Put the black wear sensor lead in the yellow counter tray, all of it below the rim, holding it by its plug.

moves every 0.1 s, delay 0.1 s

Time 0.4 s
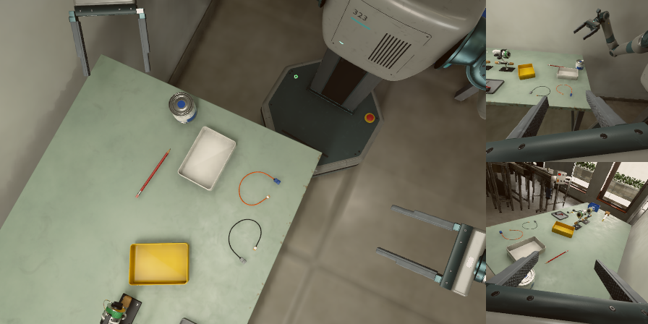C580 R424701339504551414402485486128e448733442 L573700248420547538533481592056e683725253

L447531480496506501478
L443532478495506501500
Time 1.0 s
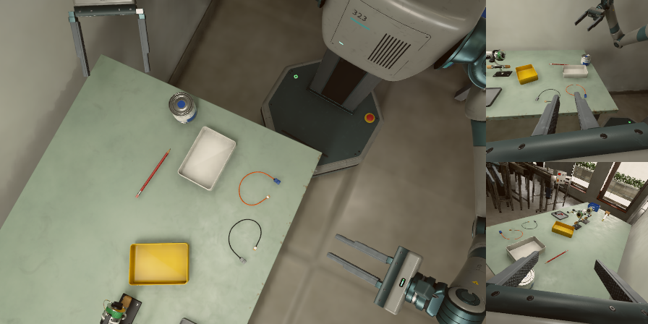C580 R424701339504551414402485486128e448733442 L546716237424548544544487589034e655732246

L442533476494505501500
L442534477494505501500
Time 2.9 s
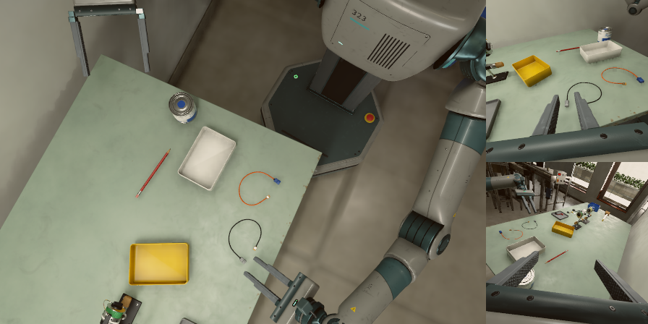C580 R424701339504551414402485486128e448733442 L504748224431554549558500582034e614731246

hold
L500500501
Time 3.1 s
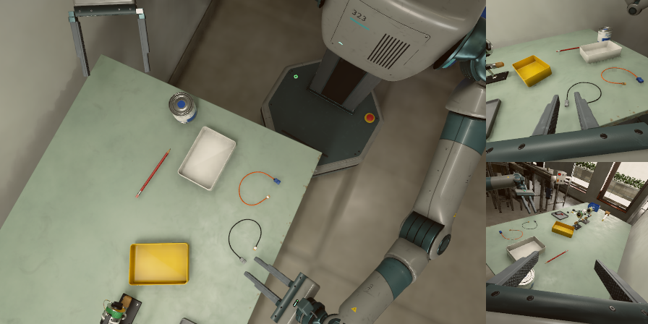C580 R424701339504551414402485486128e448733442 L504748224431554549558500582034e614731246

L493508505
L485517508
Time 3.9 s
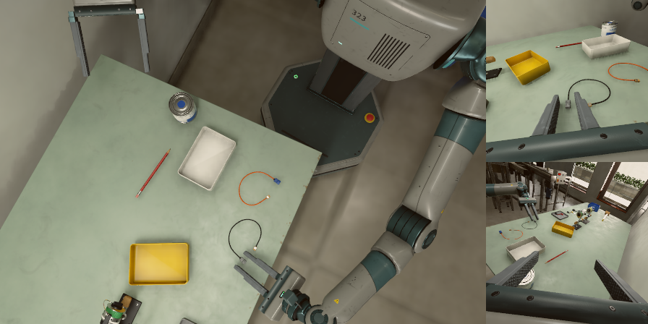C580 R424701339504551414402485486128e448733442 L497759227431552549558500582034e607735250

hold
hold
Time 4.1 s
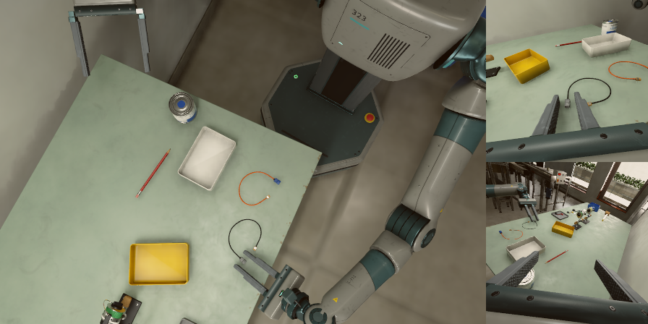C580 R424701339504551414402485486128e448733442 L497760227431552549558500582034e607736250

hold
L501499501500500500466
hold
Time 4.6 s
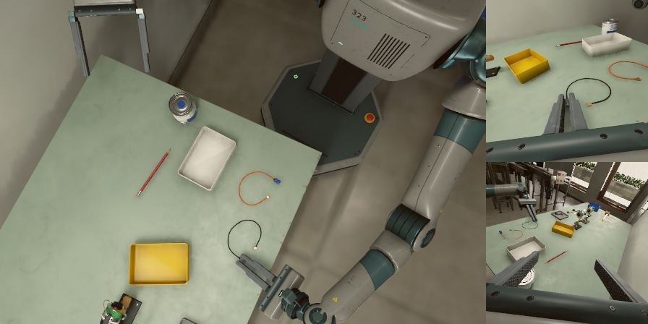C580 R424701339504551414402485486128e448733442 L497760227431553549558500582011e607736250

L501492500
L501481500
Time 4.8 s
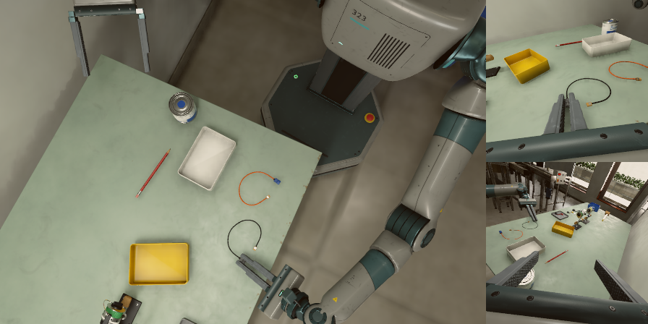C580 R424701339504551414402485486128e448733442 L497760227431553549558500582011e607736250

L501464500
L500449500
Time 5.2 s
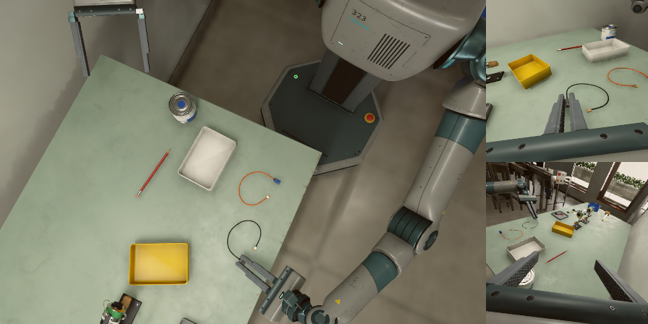C580 R424701339504551414402485486128e448733442 L496749227430553549557500582011e608731247

L494430500500482500500
L492429500500478501500e511490492
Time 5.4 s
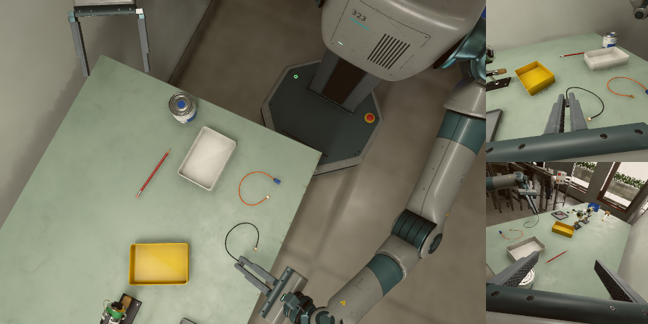C580 R424701339505551414402485486128e448733442 L495736227426554541549500587011e611728245

L488430499500476501500
L484431499500476501500
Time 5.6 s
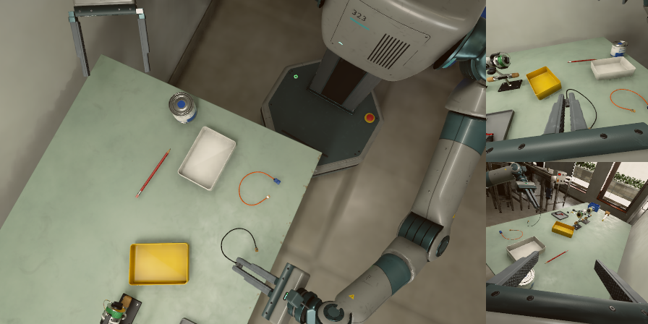C580 R424701339504551414402485486128e448733442 L494725227422554531537500593011e612727244

L478432499500476501500
L473435499500476501500
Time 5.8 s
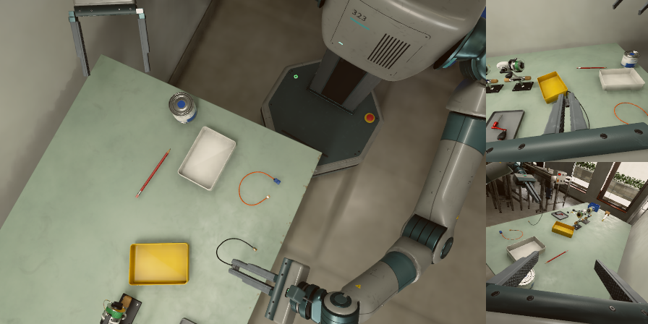C580 R424701339504551414402485486128e448733442 L491716226419554523528500596011e611723242

L466439499500475501500
L458445499500475501500e458466501
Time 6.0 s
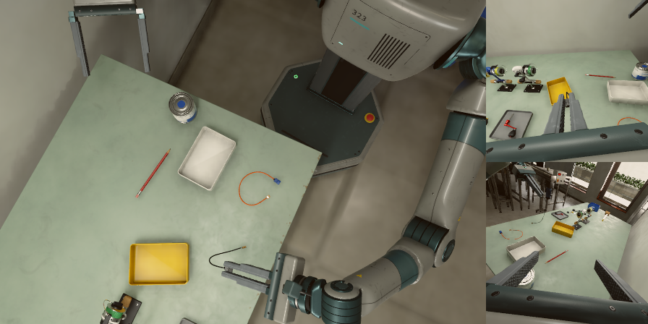C580 R424701339504551414402485486128e448733442 L487706226417554512515500599011e607717241

L450453498500475501500e448466507
L443462498500475501500
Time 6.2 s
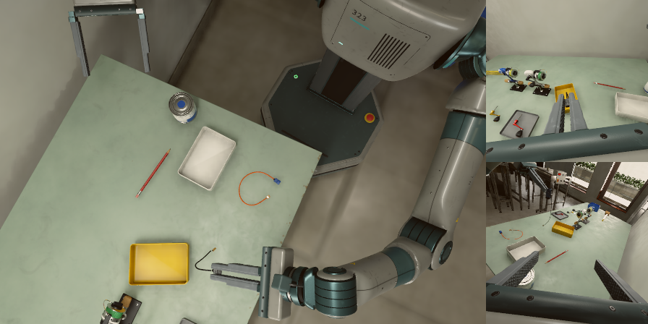C580 R424701339504551414402485486128e448733442 L480698226416554501501500600011e600712242

L440473498500475500500
L439483498499475500500
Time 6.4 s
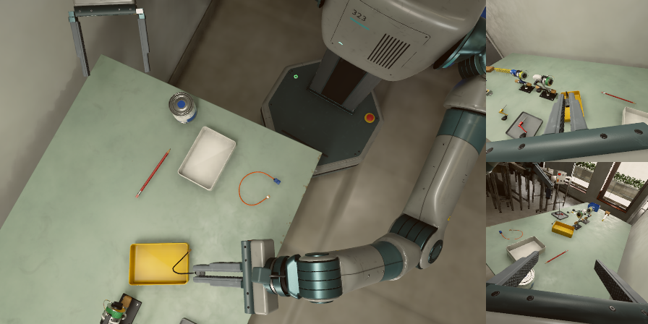C580 R424701339504551414402485486128e448733442 L470692225416554490487499599011e591706244

L441492498499477500500
L446498498499479501500
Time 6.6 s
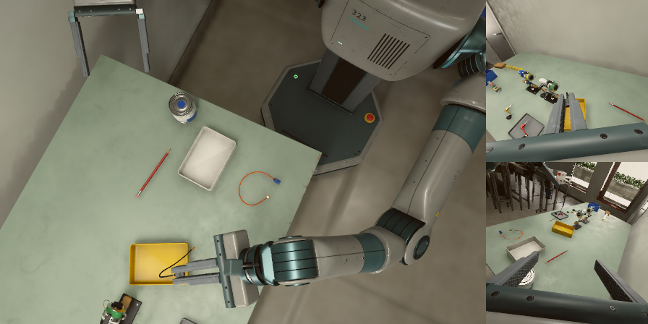C580 R424701339504551414402485486128e448733442 L460689225419554479474499597011e581702248

L454503499499482501500
L462505499499485500500
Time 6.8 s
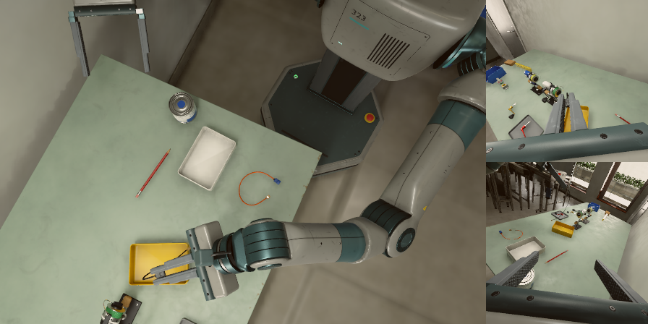C580 R424701339504551414402485486128e448733442 L451689225421554470464500593011e573699253

L470506499499488500500e468483521
L477506499499490500500e477484516
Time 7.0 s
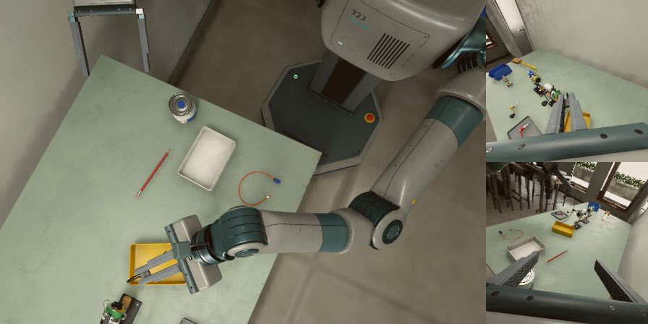C580 R424701339504551414402485486128e448733442 L444690224424554463456500590011e568696256

L485504499e485486510
L493502500500496500500
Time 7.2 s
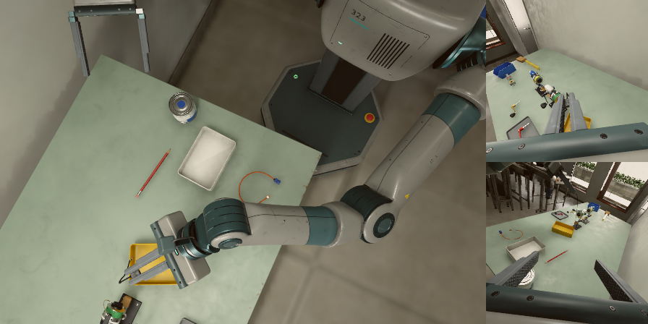C580 R424701339504551414402485486128e448733442 L440691224426553459451500587011e565694258

hold
hold
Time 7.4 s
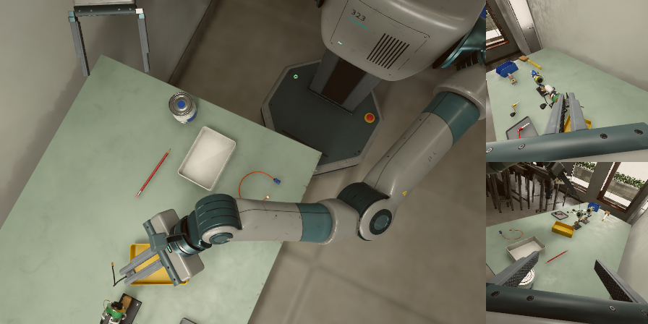C580 R424701339504551414402485486128e448733442 L439691224427553457450500586011e565693259

hold
hold
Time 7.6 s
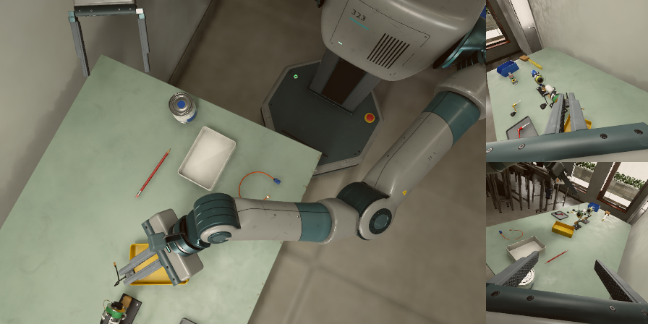C580 R424701339504551414402485486128e448733442 L439691224427553457449500586011e565693259

hold
hold
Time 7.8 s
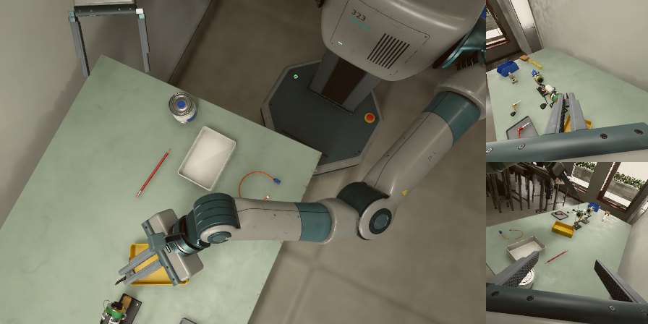C580 R424701339504551414402485486128e448733442 L439692224427554457449500586011e565693259

hold
hold
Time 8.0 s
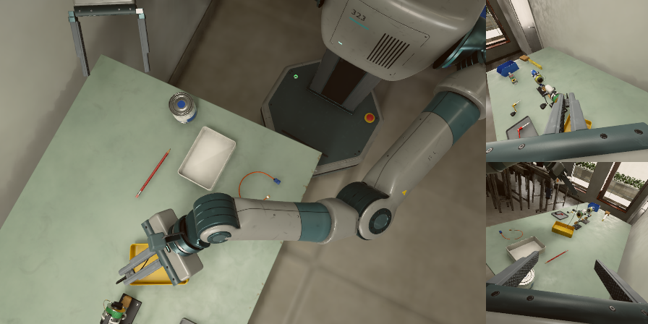C580 R424701339504551414402485486128e448733442 L439692224427554457449500586011e565693259

hold
hold
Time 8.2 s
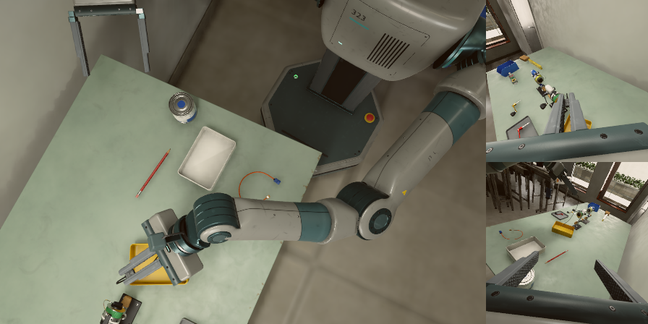C580 R424701339504551414402485486128e448733442 L439692224427554457449500586011e565693259

hold
hold
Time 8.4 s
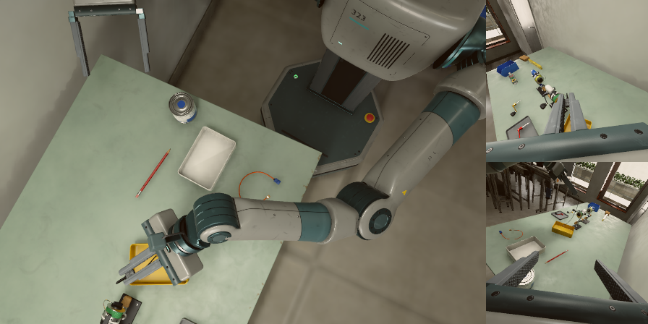C580 R424701339504551414402485486128e448733442 L439692224427554457449500586011e565693259

hold
hold
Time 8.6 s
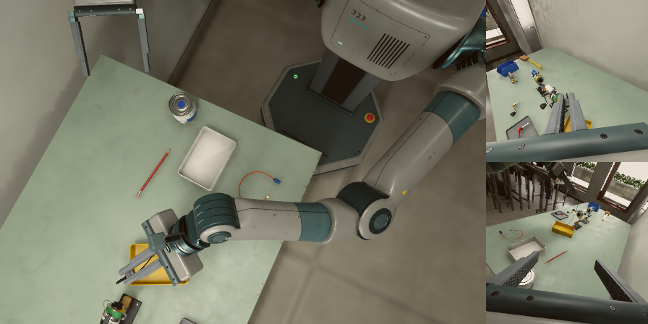C580 R424701339504551414402485486128e448733442 L439692224427554457449500586011e565693259

hold
hold
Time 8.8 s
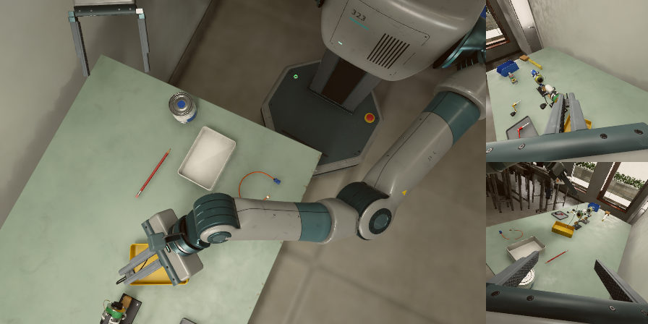C580 R424701339504551414402485486128e448733442 L439692224427554457449500586011e565693259

hold
hold
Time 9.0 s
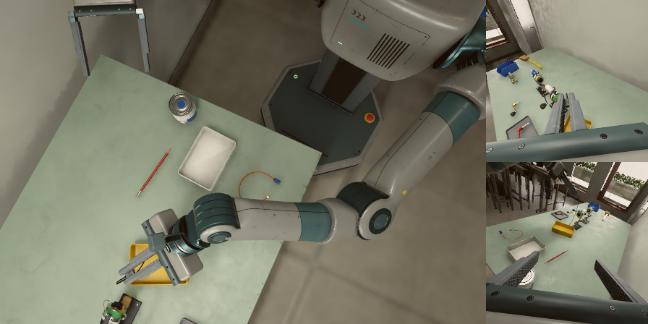C580 R424701339504551414402485486128e448733442 L439692224427554457449500586011e565693259

hold
hold
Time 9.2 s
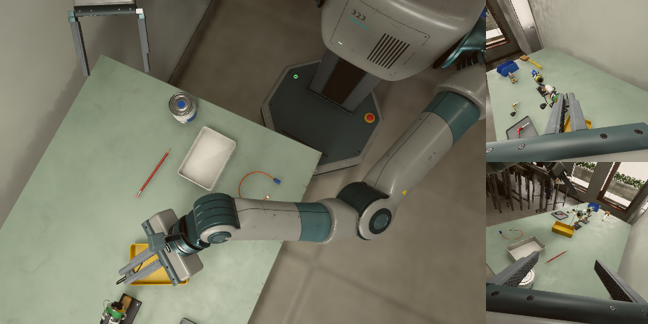C580 R424701339504551414402485486128e448733442 L439692224427554457449500586011e565693259

hold
hold
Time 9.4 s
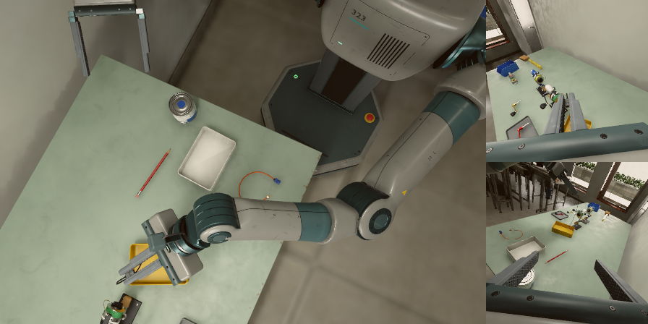C580 R424701339504551414402485486128e448733442 L439692224427554457449500586011e565693259

hold
hold
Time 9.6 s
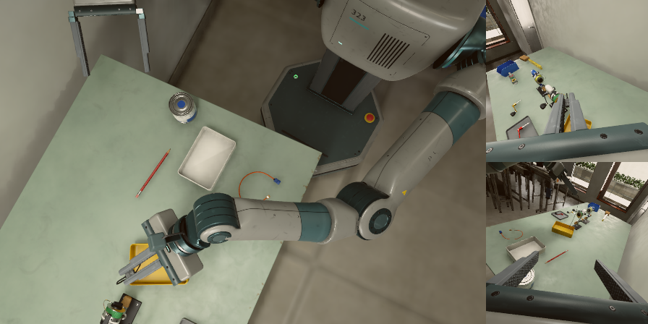C580 R424701339504551414402485486128e448733442 L439692224427554457449500586011e565693259

hold
hold
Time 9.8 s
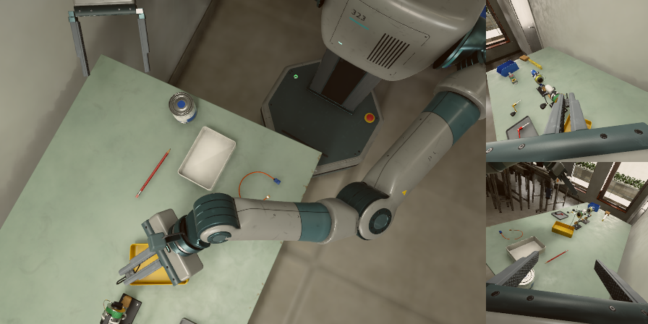C580 R424701339504551414402485486128e448733442 L439692224427554457449500586011e565693259

hold
hold
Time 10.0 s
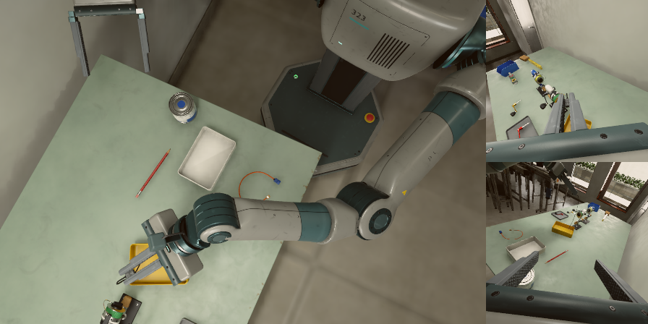C580 R424701339504551414402485486128e448733442 L439692224427554457449500586011e565693259

hold
L499511504500500501500e502503499
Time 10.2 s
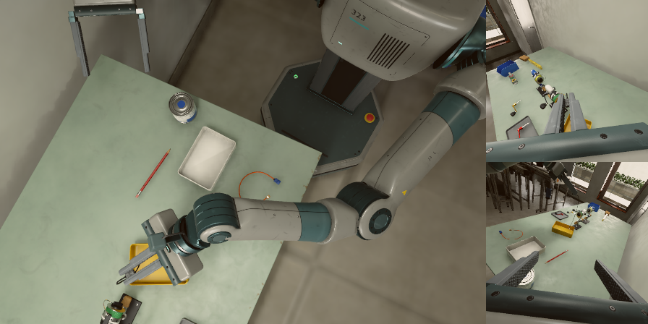C580 R424701339504551414402485486128e448733442 L439692224427554457449500586011e565693259

L497525507e502509499
L499541508500499501500e505521499
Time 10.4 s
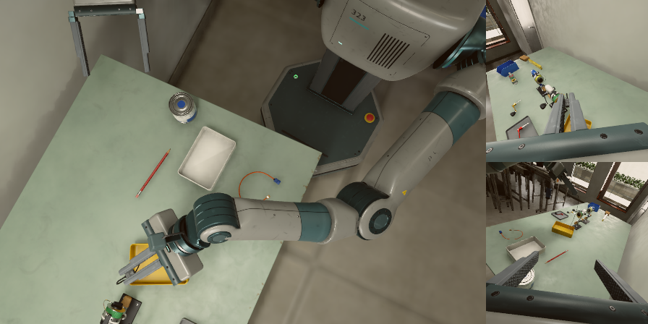C580 R424701339504551414402485486128e448733442 L439693225427553457449500586011e565694258

L504550510500498501500
L514550518502497499500
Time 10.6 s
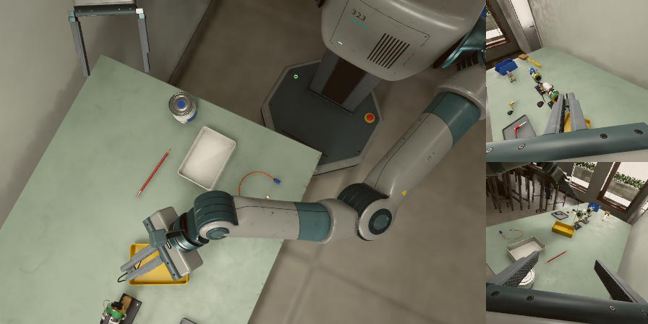C580 R424701339504551414402485486128e448733442 L438700226427553456449500586011e567698258

L523546528503496497500
L530541537504495494500e513520495
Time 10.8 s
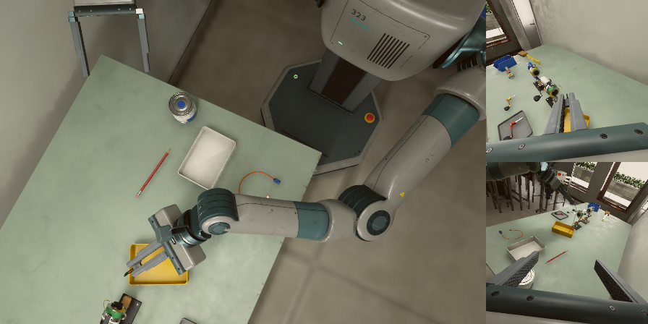C580 R424701339504551414402485486128e448733442 L440709229428554456447500585011e569705258

L533540539505494493500e511514495
L528545532506493491500
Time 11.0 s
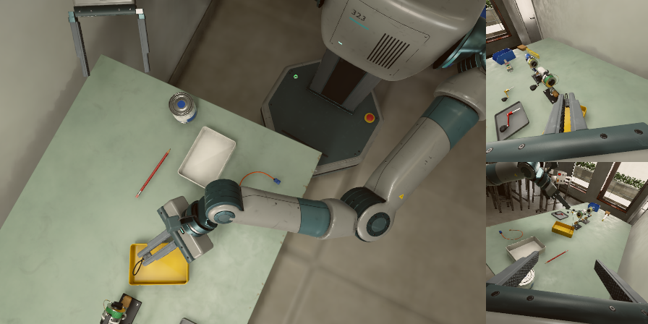C580 R424701339505551414402485486128e448733442 L445715235431556455445499583011e571707256

L520551519508492489500e498506504
L509554499508492489500e491498506
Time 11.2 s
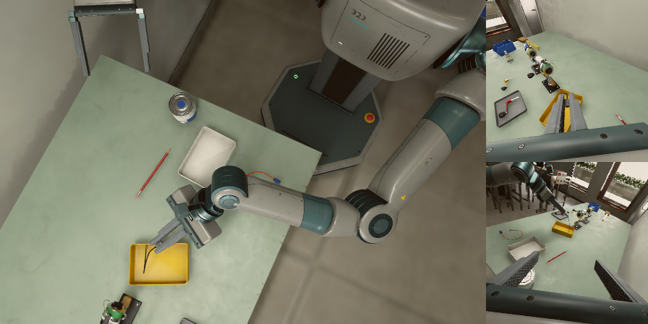C580 R424701339504551414402485486128e448733442 L449723240435561454442499581011e572710257

L501553482508491489500
L496551471508492490500
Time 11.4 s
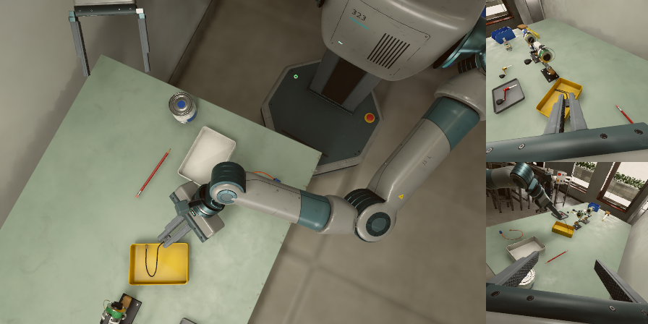C580 R424701339504551414402485486128e448733442 L450732240442567454438500578011e570709258

L495548469508492491500
L496544473507493493500
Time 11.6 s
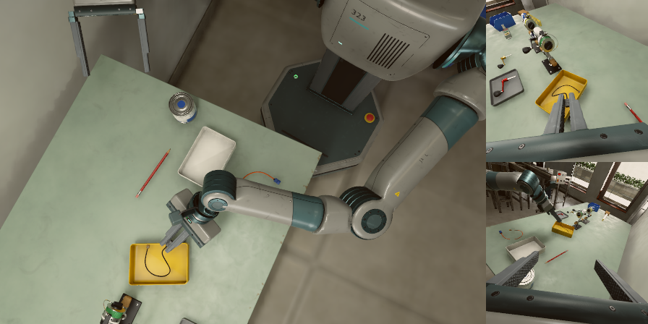C580 R424701339504551414402485486128e448733442 L449740235448572455434500575011e567708260

L497539478506494494500e480492516
L499533483504495496500e484493513
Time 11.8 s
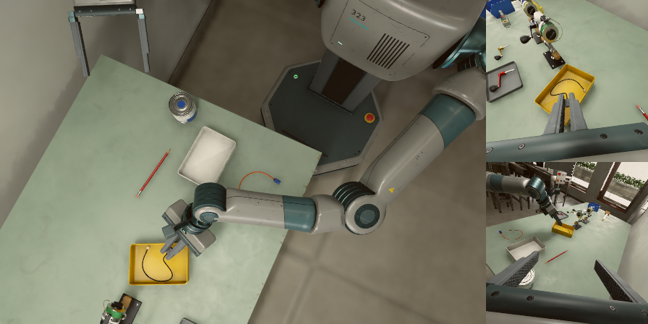C580 R424701339504551414402485486128e448733442 L448747230453576456431500572011e564708263

L499526486
L500520490
